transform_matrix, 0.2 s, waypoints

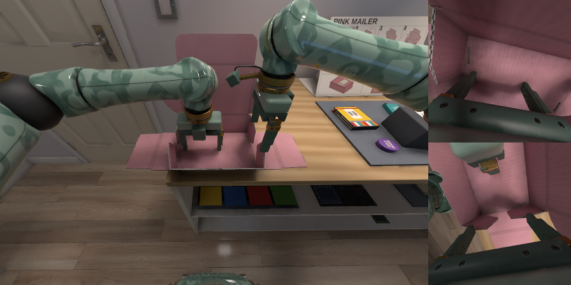R 495 -123 939, -6 1 -100, 100 0 -6, 110. L 504 36 865, 1 0 -100, 0 -100 0, 95. Base. Head 0 49. Camera 217 0 1209, 66 0 -75, 0 -100 0
right matrix: 0.004 0.998 -0.065 0.495 1.000 -0.003 0.011 -0.123 0.010 -0.065 -0.998 0.939; gripper: 0.110
left matrix: 1.000 0.001 0.006 0.504 0.001 -1.000 -0.001 0.036 0.006 0.001 -1.000 0.865; gripper: 0.095
base: 0.000 0.000 0.000
head: -0.002 0.849

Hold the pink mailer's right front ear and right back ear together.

right matrix: 0.003 0.999 -0.043 0.496 1.000 -0.003 0.011 -0.123 0.011 -0.043 -0.999 0.934
left matrix: 1.000 0.001 0.001 0.505 0.001 -1.000 -0.001 0.037 0.001 0.001 -1.000 0.855
